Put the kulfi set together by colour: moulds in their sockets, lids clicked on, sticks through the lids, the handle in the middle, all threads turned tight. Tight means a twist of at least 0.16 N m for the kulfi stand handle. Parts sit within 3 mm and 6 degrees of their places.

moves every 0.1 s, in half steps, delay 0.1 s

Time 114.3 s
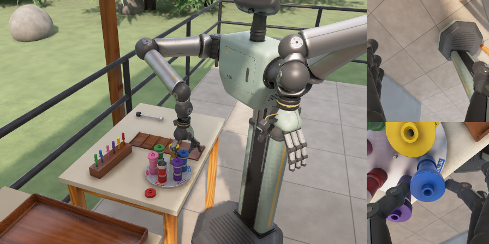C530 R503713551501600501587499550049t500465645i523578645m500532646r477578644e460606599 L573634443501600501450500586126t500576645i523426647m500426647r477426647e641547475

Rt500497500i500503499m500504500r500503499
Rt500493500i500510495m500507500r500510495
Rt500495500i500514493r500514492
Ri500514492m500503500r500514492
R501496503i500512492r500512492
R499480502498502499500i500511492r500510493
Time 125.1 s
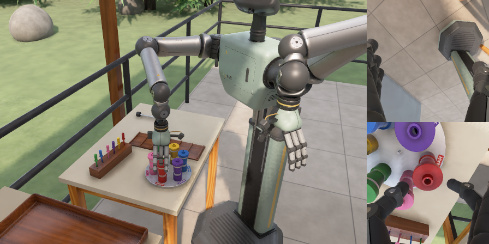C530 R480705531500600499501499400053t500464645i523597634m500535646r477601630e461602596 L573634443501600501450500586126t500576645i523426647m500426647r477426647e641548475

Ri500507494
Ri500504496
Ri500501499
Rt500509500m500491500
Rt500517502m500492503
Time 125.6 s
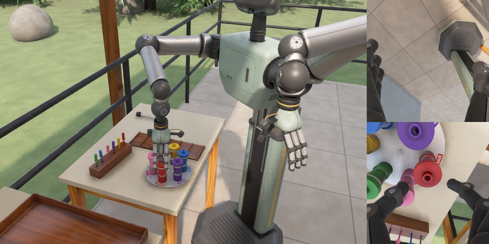C530 R480704531500600499501499400051t500465645i523603629m500533646r477602629e461601597 L573634443501600501450500586126t500576645i523426647m500426647r477426647e641548475

Rt500517502m500492503
Rt500518500m500490501
Rt500515499m500487499
Rm500486498
Rm500487498
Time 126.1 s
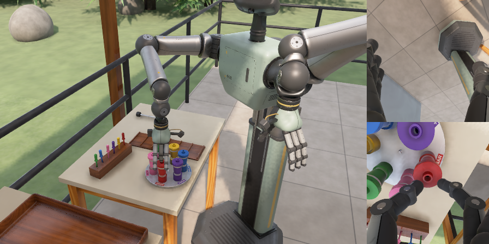C530 R480704531500600499501499400011t500488645i523603629m500517648r477602629e461601597 L573634443501600501450500586126t500576645i523426647m500426647r477426647e641548475

hold
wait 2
Rm500499500
hold
hold
R500512504502500501500
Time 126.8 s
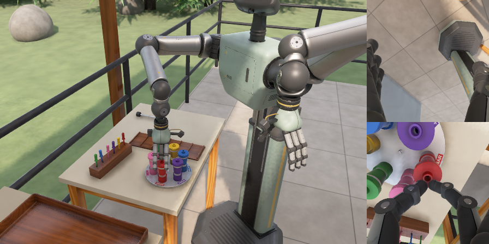C530 R480704531500600499501499400000t500490645i523603629m500508647r477602629e461601597 L573634443501600501450500586126t500576645i523426647m500426647r477426647e641548475

R500524504
R501526503
R499522502
R500528506m500503502
R500534506m500505504
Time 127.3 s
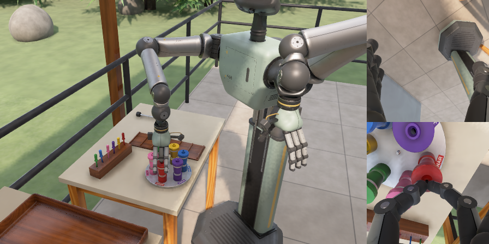C530 R480708531500600499501499400000t500490645i523603629m500506645r477602629e461604595 L573634443500600500450500586126t500576645i523426647m500426647r477426647e641547475

hold
R501532509m500504504
hold
Rt500502501m500503504
R501528509
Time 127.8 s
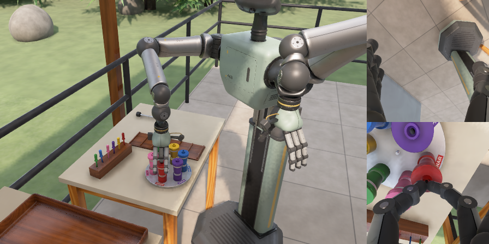C530 R480708530500600499501499400000t500490645i523603629m500506644r477602629e462604595 L573634443500600501450500586126t500576645i523426647m500426647r477426647e640547474

R501506509
R509484510
R542476512t500500499m500503501e505482493
R577478517
R583492518m500500499
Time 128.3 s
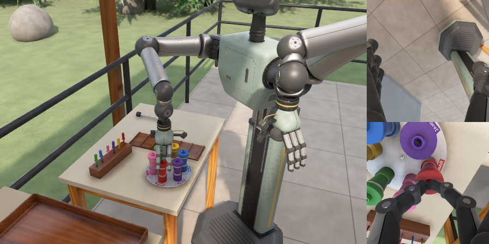C530 R490704533500600500501500400000t500491645i523603629m500509647r477602629e462602594 L572634443501600501450500586126t500576645i523426647m500426647r477426647e641548475

R567506516t500499500
R536520508
R509530504
R499532502m500499500
R500532506m500502502
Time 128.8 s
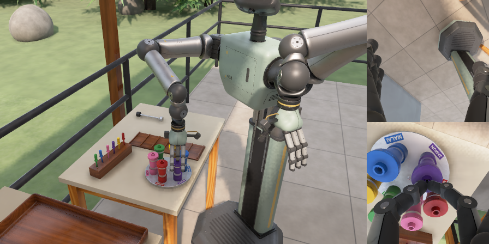C530 R497708533500600499501499400000t500490645i523603629m500506644r477602629e463605591 L573634443500600501450500586126t500576645i523426647m500426647r477426647e641547475

R499532508m500504504
R499532508t500501501m500503503
Rt500501502m500501503
Rt500502503
R499528508m500499503
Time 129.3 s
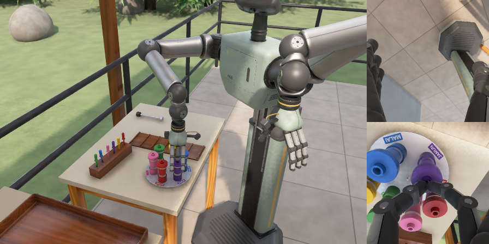C530 R497708533500600499501499400000t500491645i523603629m500506644r477602629e463606591 L573634443500600501450500586126t500576645i523426647m500426647r477426647e640547474

R499508508
R502486516e500484504
R514478546t500499498m500502501
R526478575
R531492579t500499498m500501499
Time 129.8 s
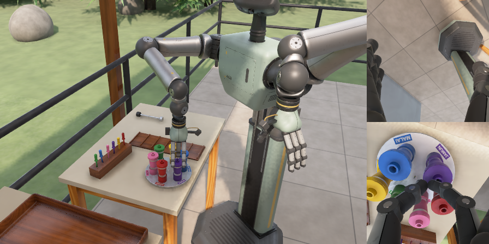C530 R500705542500600500501500400000t500491645i523603629m500508647r477602629e461603597 L572634442501600501450500586126t500576645i523426647m500426647r477426647e641548475

R524506563
R512522535
R503530510
R499532502
R500532504m500503503
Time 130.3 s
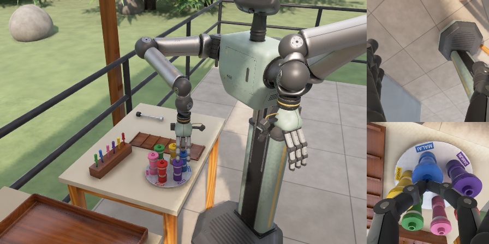C530 R503708550500600499501499400000t500490645i523603629m500505644r477602629e460606601 L573634442500600501450500586126t500576645i523426647m500426647r477426647e641547475

R502530507t500501501
Rt500502501m500503504
R500530506t500503502m500502504
Rt500504502
R500526506m500501503
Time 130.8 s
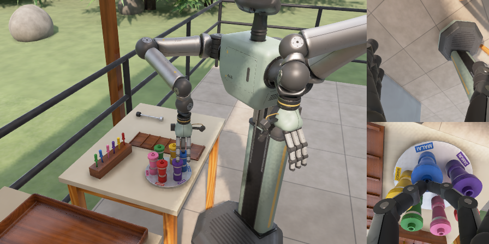C530 R503708550500600499501499400000t500491645i523603629m500506644r477602629e460606601 L573634443500600501450500586126t500576645i523426647m500426647r477426647e640547474

R500506506m500500503
R496484511e498482510
R473476537t500498498m500502501
R454478562t500498498
R453494565
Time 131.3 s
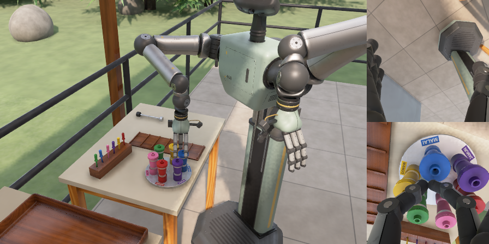C530 R497704557500600500500500400000t500491645i523603629m500508647r477602629e458602611 L572634442501600501450500586126t500576645i523426647m500426647r477426647e641548475

R462508554
R477522530
R493530508
R500530500
R503532503t500501500m500503503e501518487
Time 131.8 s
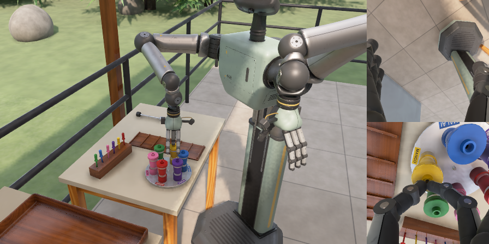C530 R492708564500600499501499400000t500489645i523603629m500505644r477602629e457605620 L573634443500600501450500586126t500576645i523426647m500426647r477426647e641547475

R502530507e501512487
Rt500503501m500503504e500516494
R500530506t500504502
Rt500504502m500502504
R502526507t500504502
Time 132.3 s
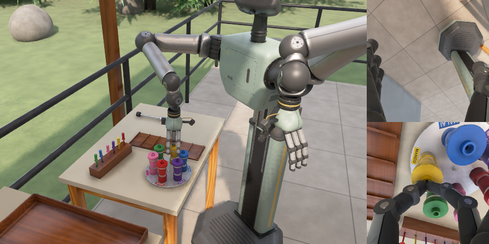C530 R492708564499600499501499400000t500491645i523603629m500506644r477602629e457604620 L573634443500600500450500586126t500576645i523426647m500426647r477426647e640548475

R500506504
R493484502
R459476495t500498498m500502501
R428478491
R426492490t500498498
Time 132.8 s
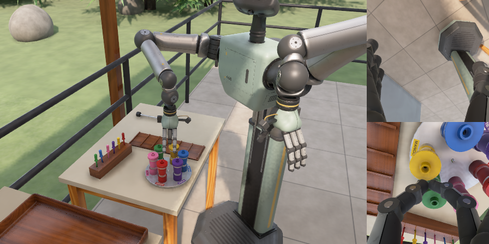C530 R483704563500600500501500400000t500491645i523603629m500508647r477602629e457602624 L572634442501600501450500586126t500576645i523426647m500426647r477426647e641548475

R439508491e500498504
R467522496
R489530500
R499530502
R502532507m500503502
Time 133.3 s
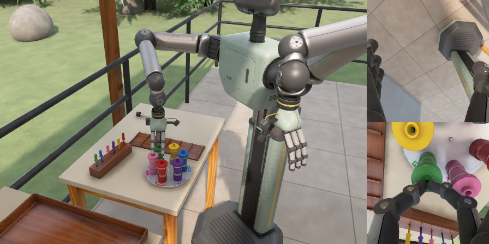C530 R474708560500600499501499400000t500490644i523603629m500506644r477602629e457603624 L573634443500600501450500586126t500576645i523426647m500426647r477426647e641548475

R502532507t500501501m500504504
Rt500502502m500502504
Rm500501503
Rt500503502m500500503
R502528507t500503502
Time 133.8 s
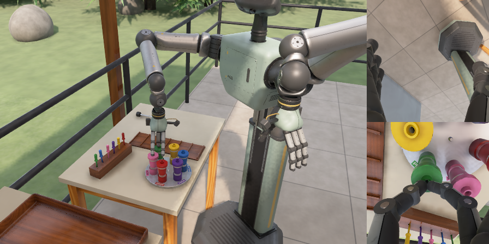C530 R474708561499600499501499400000t500491645i523603629m500506645r477602629e457603624 L573634443500600501450500586126t500576645i523426647m500426647r477426647e640548475

R502508507
R498486499
R486478464t500499498m500502501
R476478430
R479492427t500499498e507494428
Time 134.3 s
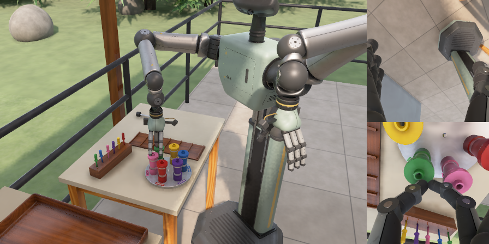C530 R470704551500600500501500400000t500491645i523603629m500508647r477602629e457602618 L572634443501600500450500586126t500576645i523426647m500426647r477426647e641548475

R484506442
R489520468
R497530492
R498530506
R502532507
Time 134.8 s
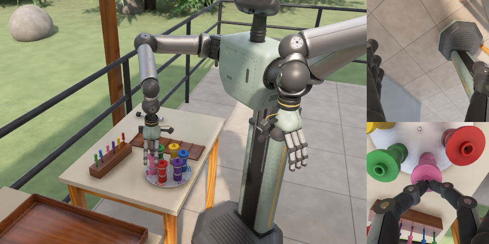C530 R468708544500600499501499400000t500491644i523603629m500508646r477602629e458604610 L573633443500600500450500586126t500576645i523426647m500426647r477426647e641548475

R500532506t500499502m500499500
Rt500498503
Rt500497504m500498501
R500532506t500496505m500497502
R500528506t500497504
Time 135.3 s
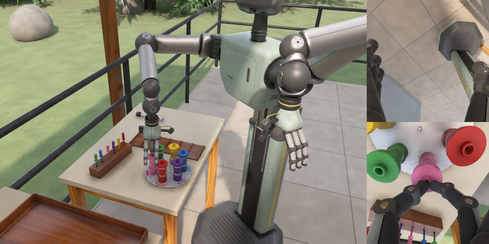C530 R469708544500600500501500400000t500491644i523603629m500509647r477602629e458604610 L573634443500600501450500586126t500576645i523426647m500426647r477426647e640548475

R500508506t500499501m500499500
R497484507t500500499m500501499
R485468511500496500500t500499498m500502498
R469460514500490500500t500496499m500504499e501466520
R441470524500484500500t500492500m500508500
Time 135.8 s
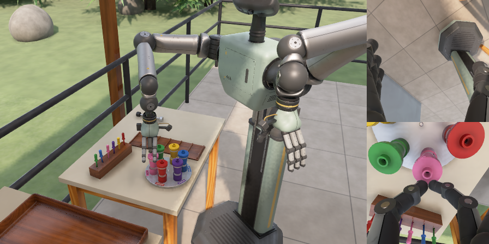C530 R464703546500600500504500400001t500490644i523603629m500510646r477602629e458600612 L572634442501600501450500586126t500576645i523426647m500426647r477426647e641548475

R415482531500478500500t500489501m500510501
R401494534500472500500t500490501m500509501
R397502532500470500500t500493500
R397504532500470500500m500503500
R397504532500470500500e500496494
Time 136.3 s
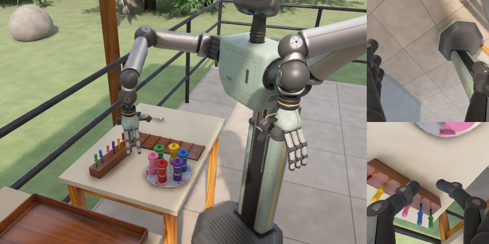C530 R438701554500600500529500404024t500479645i523603629m500520647r477602629e458598618 L572634443501600501450500586126t500576645i523426647m500426647r477426647e641548475

R401506534500472500500e501500487
R404508531499472502500t500499500e499516480
R419510526499478502500e498526482
R438510521499484502500e499524480
R470506512
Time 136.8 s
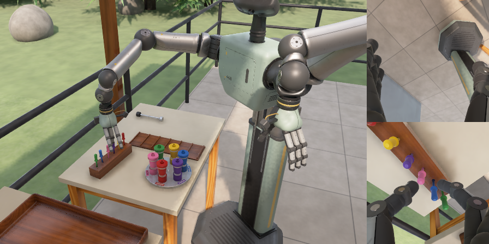C530 R414704561500600500550499413025t500478645i523603629m500521647r477602629e457601615 L572634443501600500450500586126t500576645i523426647m500426647r477426647e641548475

R491500505
hold
hold
hold
hold
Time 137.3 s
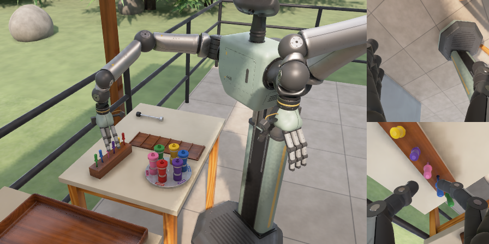C530 R413704562500600500550500414025t500477645i523603629m500521647r477602629e457601614 L573634443501600501450500586126t500576645i523426647m500426647r477426647e641548475

R502500501
hold
R504500501
hold
hold
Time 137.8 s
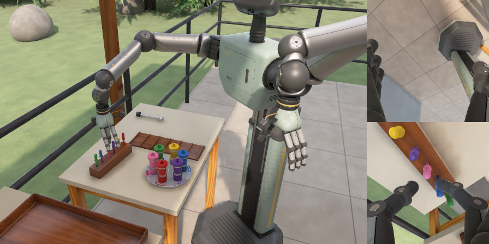C530 R413704561500600500550500414025t500477645i523603629m500521647r477602629e457601614 L573634443501600501450500586126t500576645i523426647m500426647r477426647e641548475

hold
R501514503
R500530504
R500538504
R501536503
R502530501
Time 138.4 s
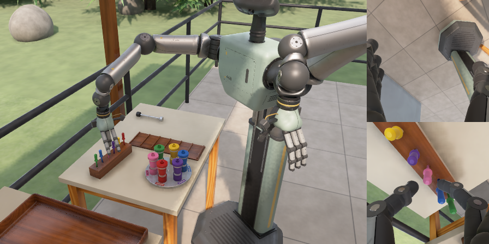C530 R413711562500600500550500414025t500477645i523603629m500521647r477602629e457606613 L572634443501600501450500586126t500576645i523426647m500426647r477426647e641548475

R501520503
R503508503
hold
hold
hold
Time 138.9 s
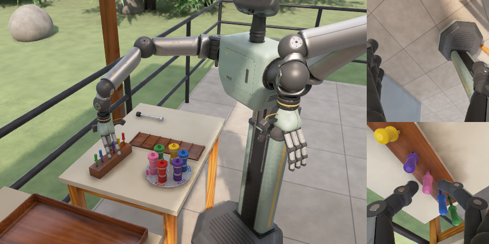C530 R413714562500600500550500414025t500478645i523603629m500521647r477602629e457608613 L573634443501600501450500586126t500576645i523426647m500426647r477426647e641548475

hold
Rt500501500m500498500
Rt500505500m500495500
Rm500495500
Rt500505500m500495500
Rt500505500m500495500
Rt500505500m500495500
Rt500505500m500495500
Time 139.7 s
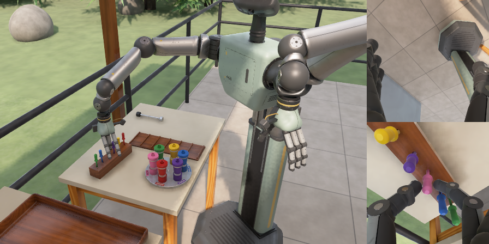C530 R413714562500600500550500414012t500484645i523603629m500514647r477602629e457608613 L573634443501600501450500586126t500576645i523426647m500426647r477426647e641548475

Rt500501500m500498499
Rt500503499i500498502m500494497r500498501
Ri500495504m500493497r500496503
R501494503t500504498i500494505r500494505
R501470503i500495504r500494504
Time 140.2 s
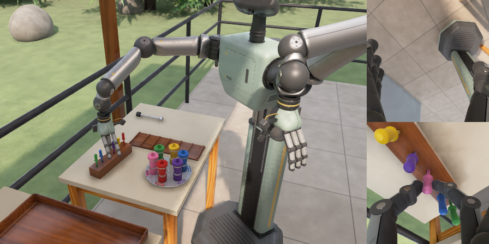C530 R413714562500600500550500414009t500485645i523598633m500512646r477599632e457608613 L572634443501600501450500586126t500576645i523426647m500426647r477426647e641548475

R502442501i500494504r500494505
R509426499i500495504r500494504
R523424496503500499500i500495504r500495504
R550430488i500495503r500496503e506452507
R577438479i500499501
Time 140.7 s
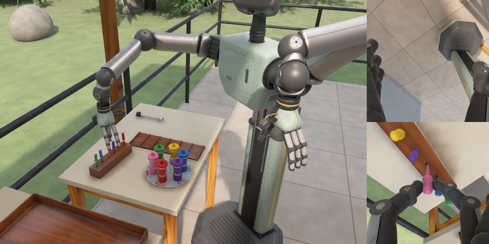C530 R416698560500600500550500414009t500485645i523592638m500512646r477591638e458596617 L573634443501600500450500586126t500576645i523426647m500426647r477426647e641548475

R591448476503500499500
R596458474i500499500
R595464471503500499500i500502498e506476490
R597466472e512462481
R600470471503500499500i500498501e512464475
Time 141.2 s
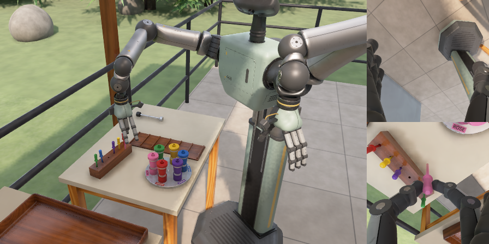C530 R444684552500600502551502414009t500486645i523592637m500512646r477589639e460587618 L572634443501600501450500586126t500576645i523426647m500426647r477426647e641548475

R596476474e510474474
R582482477501500498500e514470471
R562488486e512476475
R533494494501500498500e507488483
R511498500
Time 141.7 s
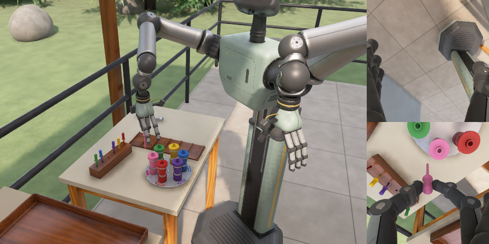C530 R463680546500600504551503414009t500486645i523589639m500512646r477589639e463580612 L573634443501600501450500586126t500576645i523426647m500426647r477426647e641548475

hold
hold
hold
hold
R516506498497500497500
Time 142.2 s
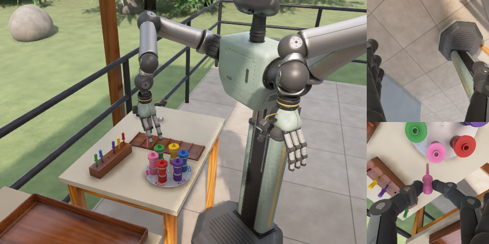C530 R463680546501600504551503414009t500486645i523589640m500512646r477589639e463580612 L573634443501600501450500586126t500576645i523426647m500426647r477426647e641548475

R530514495495500496500
R527516496495500496500
R520516499
R509518499498500499500
R504520501
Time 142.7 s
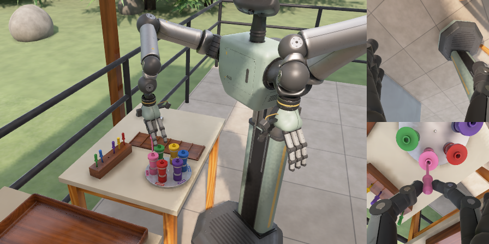C530 R469684545504600501551499414009t500486645i523589640m500512646r477589639e462583612 L573634443501600501450500586126t500576645i523426647m500426647r477426647e641548475

R501524503
R500528504
R501540503
R501554503
R501556503e494530487
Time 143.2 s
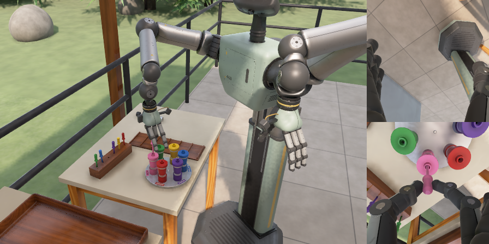C530 R469694544504600501550499414009t500486645i523589640m500512646r477589639e460590610 L573634443501600501450500586126t500576645i523426647m500426647r477426647e641548475

R500550504
R501536503
R501524503
R501512503
hold
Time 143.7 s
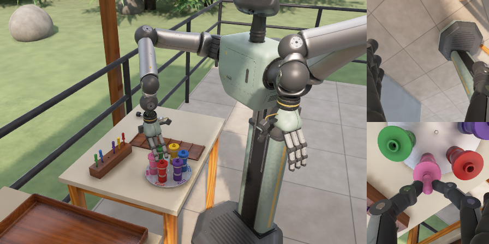C530 R469705544504600501550499414009t500486645i523589640m500512646r477589639e459595608 L573634443501600501450500586126t500576645i523426647m500426647r477426647e641548475

hold
hold
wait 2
R499498504
hold
hold
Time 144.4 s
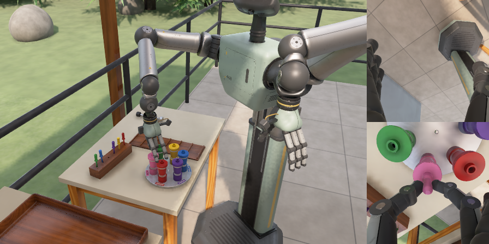C530 R468704544504600501550499414009t500486645i523589640m500512646r477589639e459595608 L573634443501600501450500586126t500576645i523426647m500426647r477426647e641548475

R501498503
hold
Rt500502499m500497499
Rt500499500m500499500
Rm500501500
Rt500499500
Rt500499500m500501500
Rt500499500m500501500
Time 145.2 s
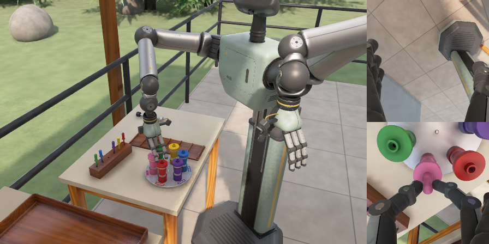C530 R468704544504600501550499414012t500484645i523589640m500514647r477589639e459595608 L573634443501600501450500586126t500576645i523426647m500426647r477426647e641548475

Rt500495500i500501499m500505500r500501499
Rt500494500i500507495m500507500r500507495
Ri500510493r500510493
Ri500509493r500510493
Ri500507494r500507495
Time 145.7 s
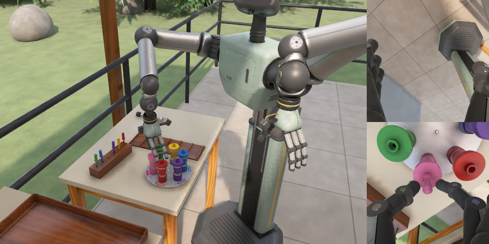C530 R468704544504600501550499414023t500479645i523596635m500520647r477597634e459595608 L573634443501600501450500586126t500576645i523426647m500426647r477426647e641548475

Ri500505496
R500488504i500503498r500502498
R499468504i500502499r500502498
R483458510498496499500
R460462525499492502500
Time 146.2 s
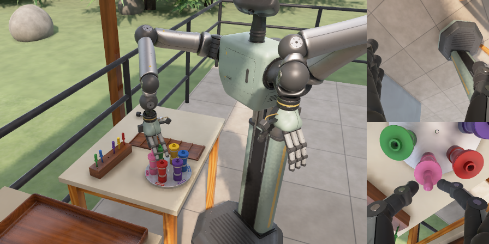C530 R468700545504600501551499414025t500478645i523603629m500521647r477602630e460592610 L573634443501600501450500586126t500576645i523426647m500426647r477426647e641548475

R436474537499490502500e501480530
R421490542500490500500e499486534
R413502545499488502500
R413508545499486502500e494516532
R413510545499486502500e493524529
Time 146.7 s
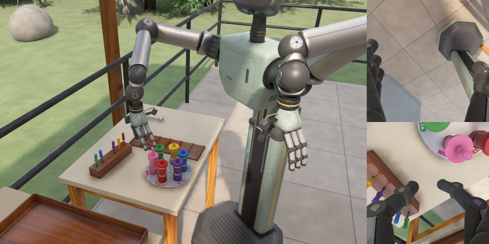C530 R448697555502600500560499420025t500478645i523602629m500521647r477602629e459590620 L572634443501600501450500586126t500576645i523426647m500426647r477426647e641548475

R418514545499486502500e494524521
R418518545501488503500e493532517
R415520546500488504500
R426520540499490502500
R443516531499492502500
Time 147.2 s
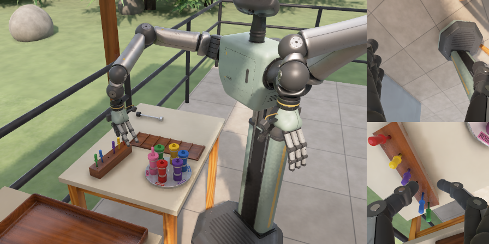C530 R422702568501600500569499428025t500478645i523602630m500521647r477602629e457597625 L572634443501600500450500586126t500576645i523426647m500426647r477426647e641548475

R467510519499494502500e497518501
R487504510
R499500504
hold
hold
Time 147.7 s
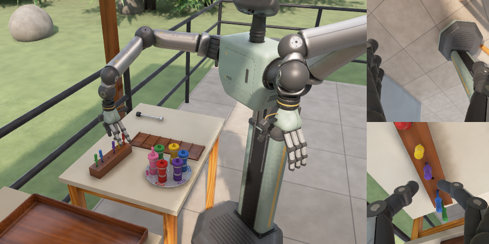C530 R418704570500600500571500430025t500478645i523602630m500521647r477602629e457599625 L573634443501600500450500586126t500576645i523426647m500426647r477426647e641548475

hold
hold
R502498501
hold
R504498501
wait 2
R499516502
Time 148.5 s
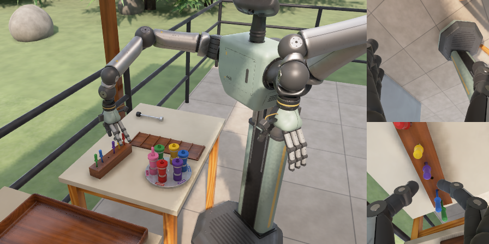C530 R418704570500600500571500430025t500478645i523602630m500521647r477602629e457599625 L573634443501600501450500586126t500576645i523426647m500426647r477426647e641548475

R499532502
R501538503
R501536503
R501528503
R501520503
